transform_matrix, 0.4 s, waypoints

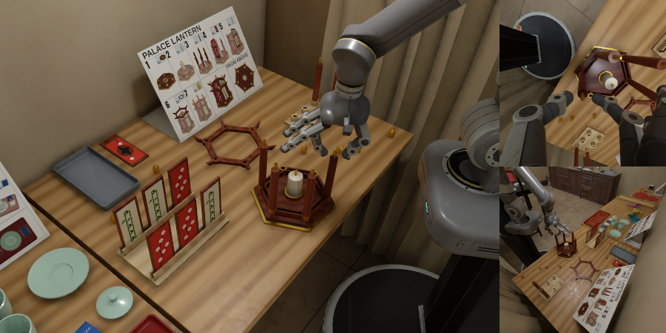R 366 -70 209, 2 0 -100, 100 1 2, 33, tips 0 -29 176, 30 124 157, 0 27 178, -30 124 157. Base. Camera 457 806 969, 10 -71 -69, -99 -16 2
matrix: -0.007 1.000 0.016 0.366 1.000 0.007 0.000 -0.070 0.000 0.016 -1.000 0.209; gripper: 0.033; thumb: 0.000 -0.029 0.176; index: 0.030 0.124 0.157; middle: 0.000 0.027 0.178; ring: -0.030 0.124 0.157
base: 0.000 0.000 0.000

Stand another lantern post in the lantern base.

matrix: -0.017 1.000 0.010 0.366 1.000 0.017 0.002 -0.132 0.001 0.010 -1.000 0.236; index: 0.030 0.125 0.157; middle: 0.000 0.026 0.178
base: 0.000 0.000 -0.001
